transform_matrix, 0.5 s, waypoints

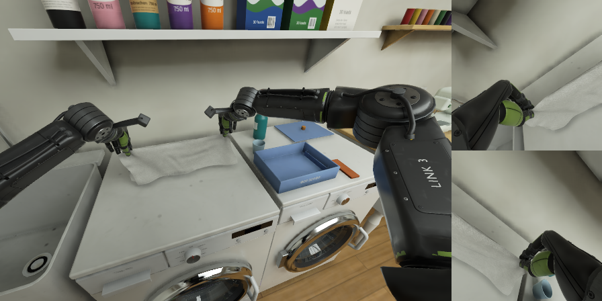R 688 -208 1019, 24 -1 -97, 97 6 24, 0, tips 16 40 125, 22 51 126, 7 49 126, -13 47 121, -27 49 110. L 667 135 1019, 23 1 -97, -97 -5 -23, 0, tips 15 -38 125, 22 -50 125, 5 -48 126, -13 -47 122, -28 -49 109. Base. Camera 109 -28 1340, 79 -25 -56, -31 -95 0
right matrix: -0.057 0.968 0.243 0.688 0.998 0.060 -0.005 -0.208 -0.019 0.242 -0.970 1.019; gripper: 0.000; thumb: 0.016 0.040 0.125; index: 0.022 0.051 0.126; middle: 0.007 0.049 0.126; ring: -0.013 0.047 0.121; little: -0.027 0.049 0.110
left matrix: 0.053 -0.972 0.230 0.667 -0.999 -0.052 0.013 0.135 -0.001 -0.231 -0.973 1.019; gripper: 0.000; thumb: 0.015 -0.038 0.125; index: 0.022 -0.050 0.125; middle: 0.005 -0.048 0.126; ring: -0.013 -0.047 0.122; little: -0.028 -0.049 0.109
base: 0.000 0.000 0.000

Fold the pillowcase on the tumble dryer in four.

right matrix: -0.057 0.968 0.243 0.686 0.998 0.060 -0.005 -0.208 -0.019 0.243 -0.970 1.017; thumb: 0.020 0.077 0.105; index: 0.018 0.029 0.115; middle: 0.005 0.038 0.119
left matrix: 0.053 -0.972 0.231 0.665 -0.999 -0.052 0.013 0.136 -0.001 -0.231 -0.973 1.017; thumb: 0.020 -0.077 0.104; index: 0.018 -0.029 0.116; middle: 0.005 -0.037 0.120; little: -0.028 -0.050 0.109
